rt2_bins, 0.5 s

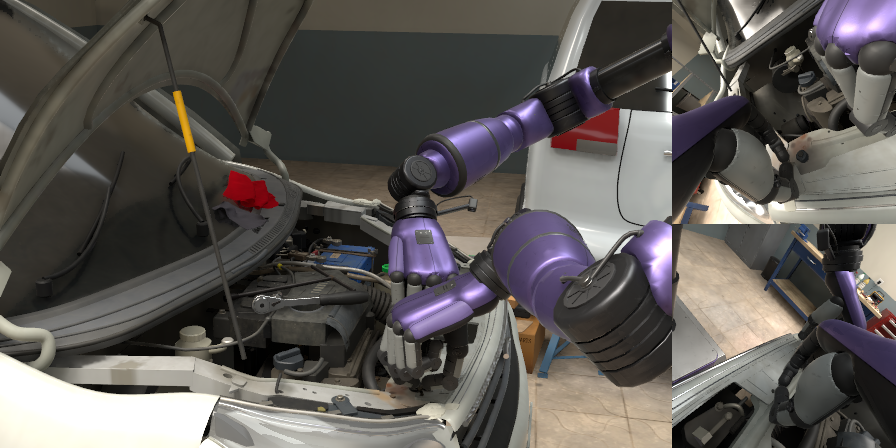R 636 -70 30, -2 7 -100, -33 94 8, 0, tips 30 65 195, 32 92 197, 12 77 116, -17 72 104, -38 71 94. L 636 141 20, 7 1 -100, -97 -24 -7, 0, tips 29 -65 195, 32 -93 197, 12 -77 116, -17 -72 104, -38 -71 94. Camera 442 1545 726, 23 -93 -27, -97 -24 1

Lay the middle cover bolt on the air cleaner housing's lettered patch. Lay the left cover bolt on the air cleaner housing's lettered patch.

0 128 128 147 127 127 131 255 128 129 128 128 128 128 128 128 128 128 128 128 128 128 128 128 128 152 127 129 141 255 128 128 128 128 128 128 128 128 128 128 128 128 128 128 128
